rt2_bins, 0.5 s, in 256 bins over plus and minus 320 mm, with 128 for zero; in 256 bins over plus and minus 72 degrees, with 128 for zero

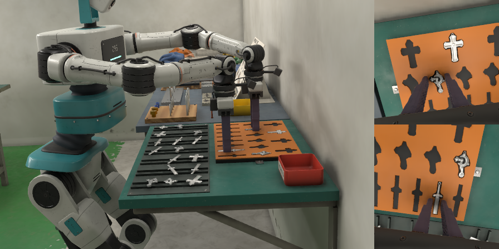R 531 -103 827, 0 0 -100, 18 -98 0, 21. L 599 143 827, 0 0 -100, 18 -98 0, 42. Base. Camera 751 -1515 1291, -23 94 -26, 97 22 -6

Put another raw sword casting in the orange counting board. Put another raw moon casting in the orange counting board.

0 121 118 138 128 128 111 206 112 131 138 128 128 108 164 128 128 128
